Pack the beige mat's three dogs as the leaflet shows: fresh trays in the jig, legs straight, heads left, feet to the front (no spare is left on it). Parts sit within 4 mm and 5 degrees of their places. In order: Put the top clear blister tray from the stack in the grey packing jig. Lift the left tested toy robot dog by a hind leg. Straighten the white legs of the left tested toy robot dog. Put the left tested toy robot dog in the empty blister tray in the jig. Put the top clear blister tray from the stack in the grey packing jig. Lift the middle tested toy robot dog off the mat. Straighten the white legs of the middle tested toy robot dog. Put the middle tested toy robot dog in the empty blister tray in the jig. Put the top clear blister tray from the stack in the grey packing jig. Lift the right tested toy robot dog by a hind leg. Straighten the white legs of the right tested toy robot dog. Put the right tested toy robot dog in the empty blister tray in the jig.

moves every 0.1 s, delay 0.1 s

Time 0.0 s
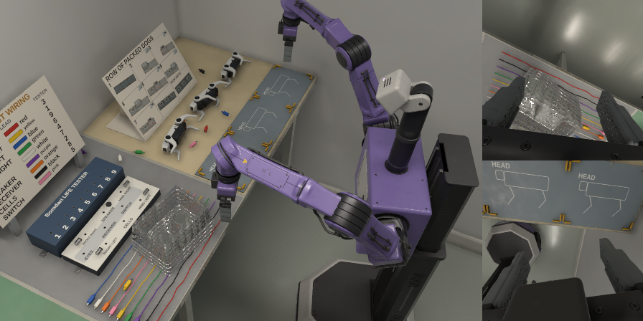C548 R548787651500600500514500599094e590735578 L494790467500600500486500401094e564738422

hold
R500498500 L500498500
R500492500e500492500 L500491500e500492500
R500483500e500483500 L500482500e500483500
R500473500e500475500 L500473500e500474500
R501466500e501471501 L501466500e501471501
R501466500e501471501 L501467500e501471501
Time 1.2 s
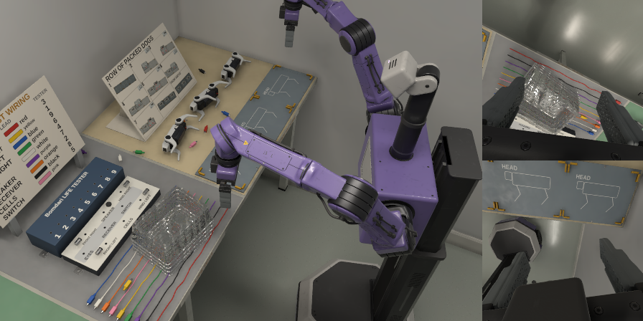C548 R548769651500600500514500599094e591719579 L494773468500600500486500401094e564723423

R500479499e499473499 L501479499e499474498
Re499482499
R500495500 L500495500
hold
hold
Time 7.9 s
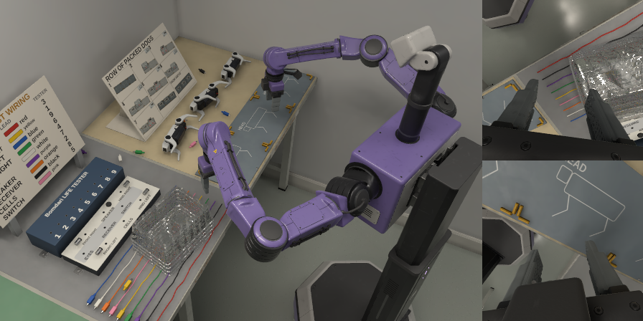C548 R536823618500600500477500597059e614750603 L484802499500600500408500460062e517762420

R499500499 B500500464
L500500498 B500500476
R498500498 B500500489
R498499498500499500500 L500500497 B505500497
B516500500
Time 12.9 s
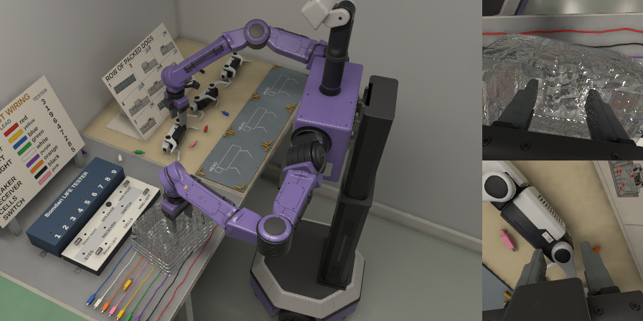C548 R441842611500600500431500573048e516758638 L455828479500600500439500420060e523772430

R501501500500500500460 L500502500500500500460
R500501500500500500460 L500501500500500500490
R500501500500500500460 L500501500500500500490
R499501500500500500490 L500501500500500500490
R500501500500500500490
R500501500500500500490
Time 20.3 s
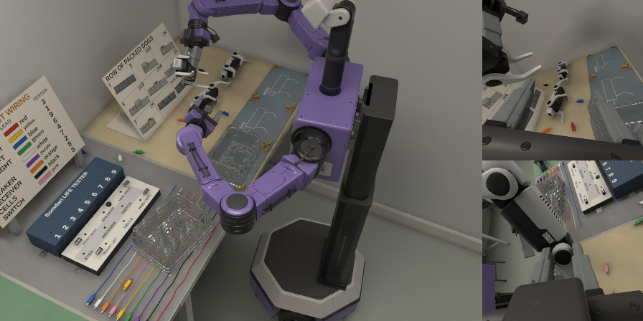C548 R457768600483557420419539545027e544749672 L474783572526509596580554474070e499770445

L458461489539508452500
L465468491534508460500
L476479494523506473500
L487489497513503485500
hold
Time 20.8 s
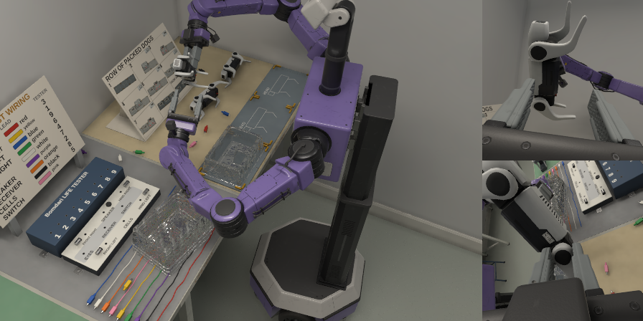C548 R457768600483557420419539545027e544749672 L459768568519447583598505481070e494784453

hold
L500500500501500499500
hold
hold
L498500509501501499500
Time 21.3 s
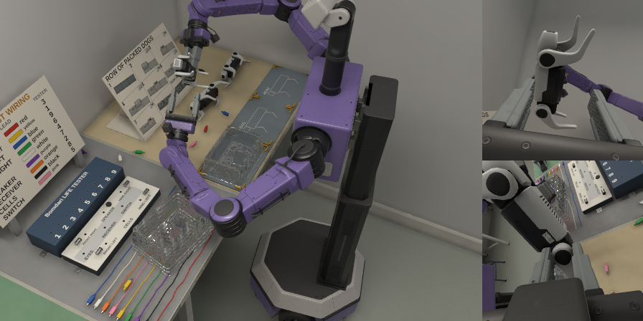C548 R457768600483557420419539544027e544749672 L457767568517443580598500480070e493786454

L495500519502501498500
L493500528503501497500
L492500531503501496500
L495495530
L500489527
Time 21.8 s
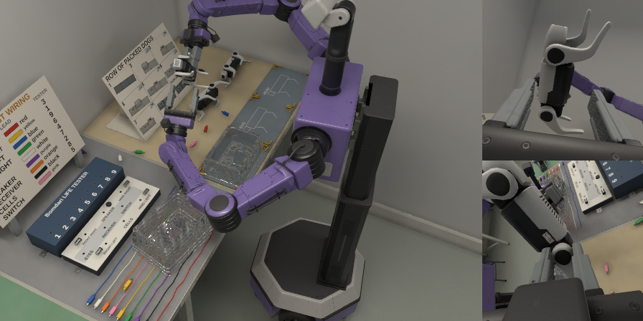C548 R457768600483557420419539545027e544749672 L455767575516440578598498478070e489788461

L503483524
L505483522
L504488516
L502494509500500500460
L501497503500500500460
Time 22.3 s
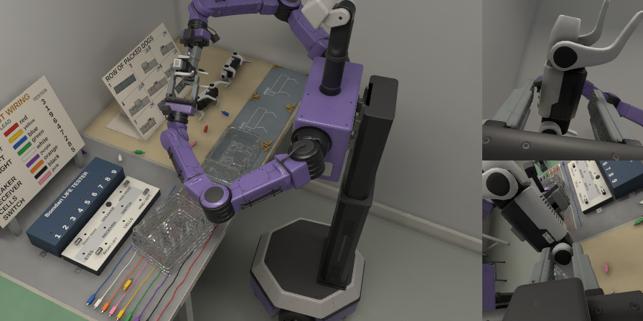C548 R457768600483557420419539545027e544749672 L456762585516439578597497478070e486788468

L500498500500500500460
L501498500500500500490
L501499500500500500490
L501499500500500500490
hold
hold
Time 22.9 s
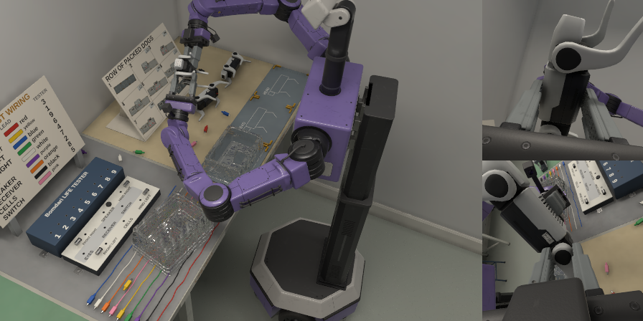C548 R457768600484557420419539544027e544749672 L456761586515439578598497478052e485787468

L500499500
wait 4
L501499500
hold
hold
R500501499501500500519
hold
hold
R500499500
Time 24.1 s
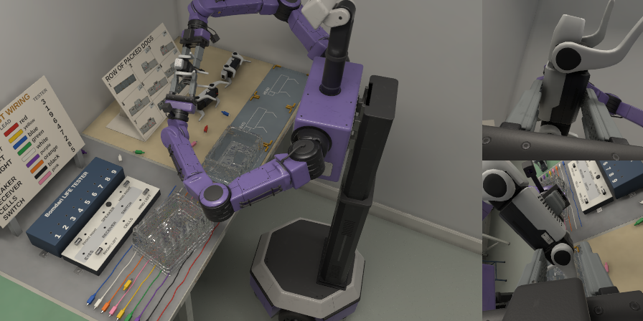C548 R457768600484558420419539544046e544749672 L456761586516439578598497478052e485787468

R500498502
R502492510
R504484516500500499500
R503470503501502496500
R501458482502503492460
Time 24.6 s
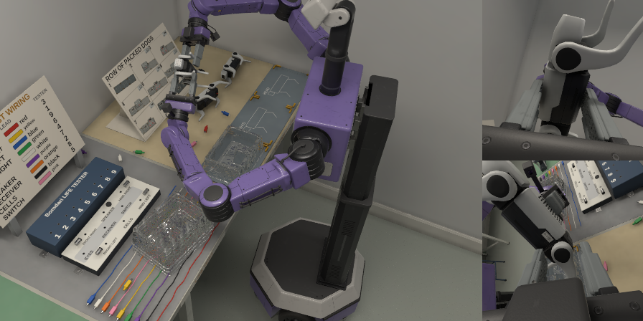C548 R457766602484558420419539545046e545748672 L456761586516439578598497478052e485787468

R499449463502505490460
R499447456501506489460 L500499498
R500446455499508489483
R501445457498508490500
R501445459498508490500e488474463
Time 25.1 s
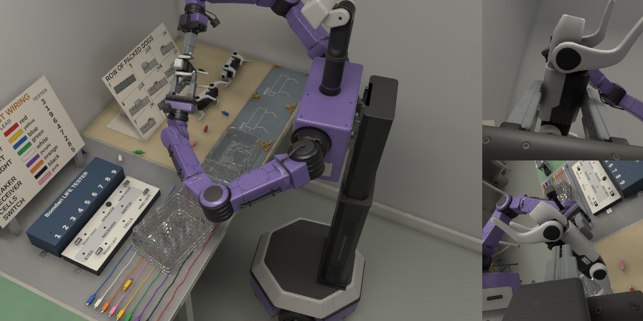C548 R457747591486561422428548550000e541737662 L456761586516439578598497478052e485787468

R500449458498508491500
R498474455
R495502452499503496500
R493526452
R494534456499499501500
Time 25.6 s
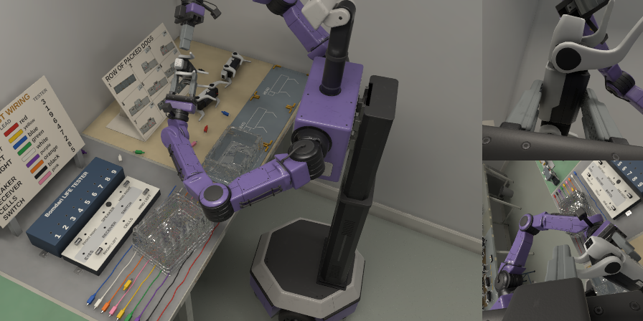C548 R457732573486561422439557555000e536728648 L456761586516439578598497478052e485787468

R505530470501493510500
R519523485503486519500
R529518499504480527500e512510530
R533518508505477529500e513514534
R530521512505477530500
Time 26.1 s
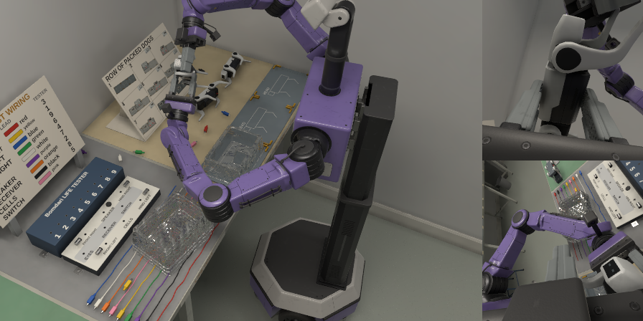C548 R460743561486561422425545549000e535730650 L456761586516439578598497478052e485787468

R525522514505478528500
R516517510504484520500
R509507508502491511500
R506490516
R506475528500499501500
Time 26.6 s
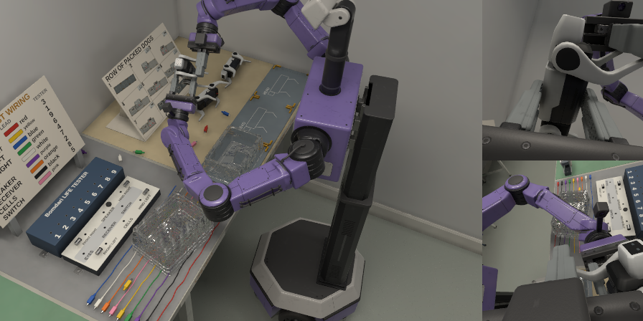C548 R469750566486561422405513528000e539736661 L456761586516439578598497478052e485787468

R507463539
R506464544500499501500
R502491547501495506500
R496524549502491511500e510526525
R492552551503487516500e508538529
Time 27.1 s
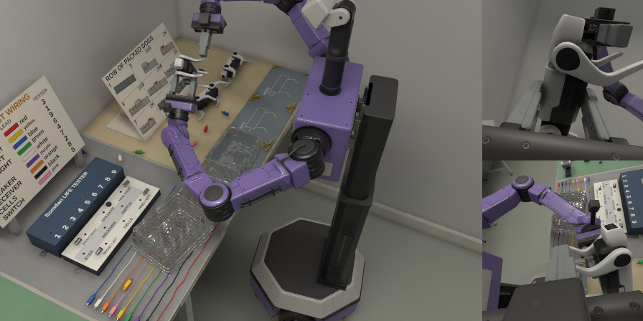C548 R471739580485560421404510526000e545735665 L456761586516439578598497478052e485787468

R490562552504485518500e510543529
R490565553504485519500
R491564552504485519500
R491564551504485519500
R491563546504486518500
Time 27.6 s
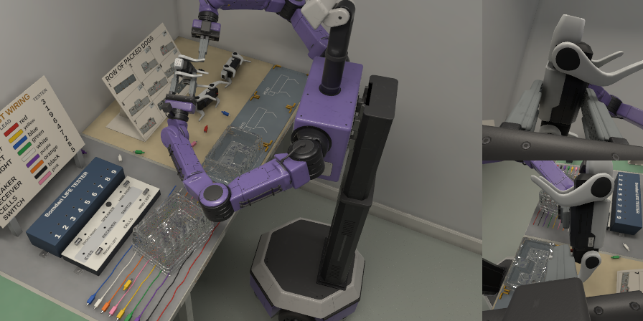C548 R467762601486560421401485507000e549751676 L456761586516439578598497478052e485787468

R491557520503490513500
R491548489
R492541463
R494535454500501499500e483510492
R504521462498510488500e492504496
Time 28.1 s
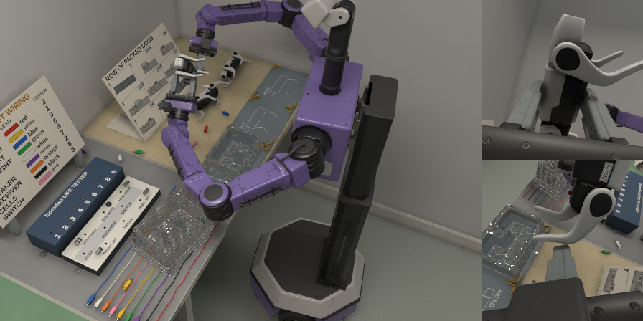C548 R464784607486560422405469493000e549761679 L456761586516439578598497478052e485787468

R514506473496519476500
R522492482494526467500
R523485484494529463500
R521481482493530462500
R517479480493530461500
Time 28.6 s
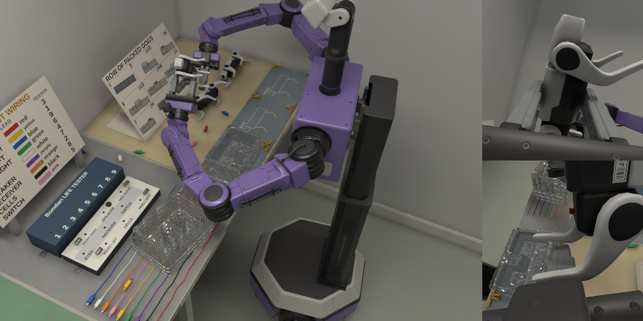C548 R468788595486560422402499518000e549759678 L456761586516439578597497478052e485787468

R512478480493530461500
R509477481494528463500
R505483487496520473500
R503488495
R504485513e509500505
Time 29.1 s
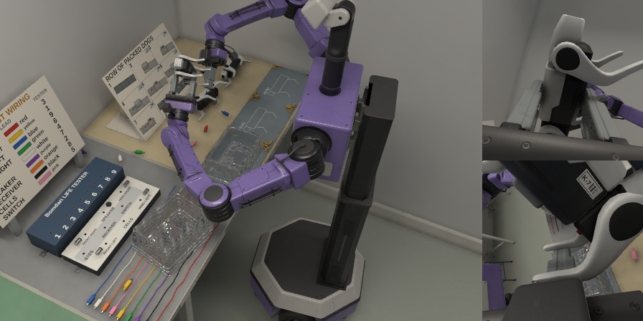C548 R473779588486561422429548551000e552748676 L456761586515439578598497478052e485788468

R508478531
R511470545
R511468547499501499500
R497475535498507490500
R479483520497515480540
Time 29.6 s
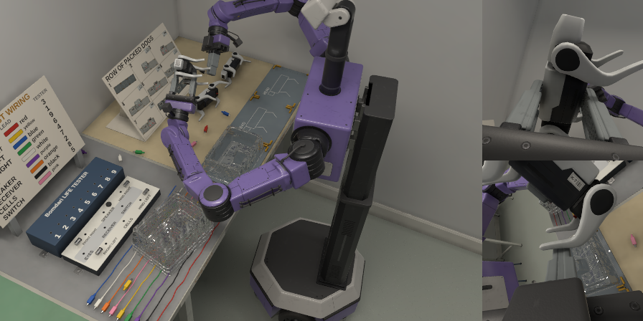C548 R476771598485560422433552553000e558748680 L456761586516439578597497478052e485787468

R465490508496521472540
R459493502495524469537
R459493501494525468500
R462494500494524470500
R471501492496518478500
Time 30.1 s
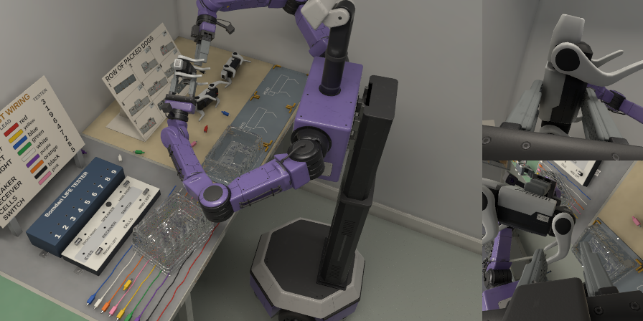C548 R465766604486561422471573562046e551742674 L456761586515439578598497478052e485787468

R482510484e483500488
R491512484
R497508490500501500460
R500503497500500501460
R501501499500500501460
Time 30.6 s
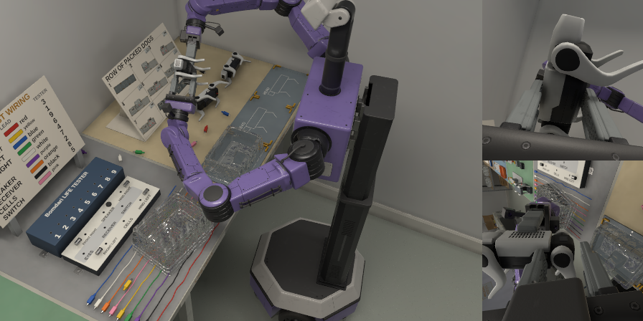C548 R456768600486561422496579562046e544741668 L456761586516439578598497478052e485787468

R500501500500500500490
R500501499500500500490
R500501500500500500490
hold
hold
